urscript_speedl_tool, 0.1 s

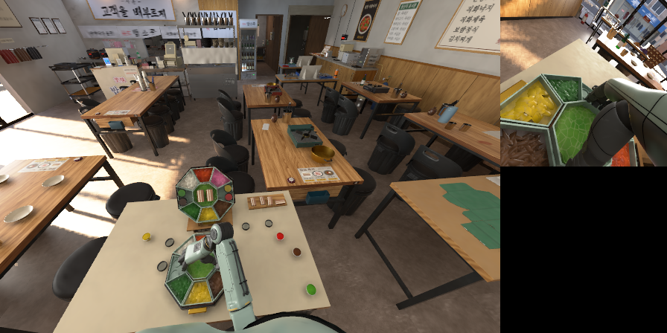R -224 824 290, 1 100 0, -100 1 -9, 115, tips 19 -18 145, 27 129 148, 5 128 149, -16 128 145. Base. Head 38 40. Camera 1684, 0 64 77, 100 0 0

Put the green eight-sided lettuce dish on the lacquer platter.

speedl(in_tool([0.000, 0.000, 0.000, 0.00, 0.00, 0.00]), a=5)
rq_move(0)
set_thumb([0.001, -0.003, -0.012])
set_index([0.000, 0.006, -0.012])
set_middle([0.000, 0.004, -0.012])
set_ring([-0.001, 0.004, -0.010])
set_base([0.000, 0.000, 0.00])
set_head([0.00, 0.00])
